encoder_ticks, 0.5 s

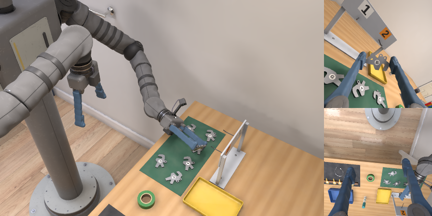R joints 100 37 -79 121 -118 125 -142, 399 -115 292, 0 0 -100, -7 100 0, 124. L joints 45 28 -71 83 -43 -33 -27, 730 40 100, 91 -41 -3, -30 -71 63, 64. Camera 879 -654 965, -28 66 -70, 92 40 1
3186,2470,1147,3420,706,3467,432,124,2557,2363,1237,2997,1558,1672,1746,64

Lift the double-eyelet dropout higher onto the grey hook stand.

3186,2471,1147,3420,707,3467,433,124,2462,2177,1375,2940,1646,1346,1763,58
